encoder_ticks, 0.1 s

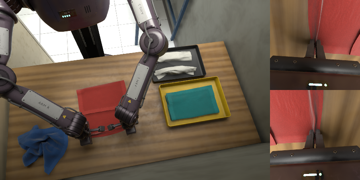R joints 85 16 -127 67 -52 9 60, 547 -137 17, 1 0 -100, 100 -7 1, 4. L joints 79 6 -117 51 -61 7 46, 565 76 18, 0 0 -100, -100 7 0, 4. Torso joints 804. Base. Camera 701 29 1012, -30 14 -94, 32 95 3
3020,2226,605,2807,1451,2154,2731,4,2944,2114,722,2632,1353,2132,2572,4,804,0,0,2048

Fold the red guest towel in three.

3043,2254,616,2868,1446,2122,2749,0,2966,2159,741,2724,1352,2086,2607,0,804,0,0,2048
